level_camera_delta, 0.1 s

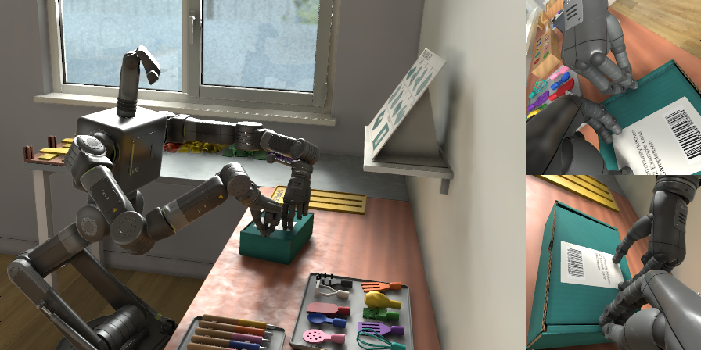R 33 642 1476, 7 100 6, 77 -10 63, 0, tips 15 44 124, 24 50 125, 6 50 124, -10 43 56, -22 42 51. L 110 641 1547, 0 100 0, 23 0 97, 38, tips 16 -21 125, 24 -75 126, 6 -72 125, -10 -40 66, -22 -39 60. Base. Camera 731, 1 30 95, 100 -4 0

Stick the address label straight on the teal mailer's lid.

R500504500500500501500t502512496i498493497m500494497r500499500l500500500 L503506500501499499497t499498500i499503499m500499501r500500500l500500500 B500500500
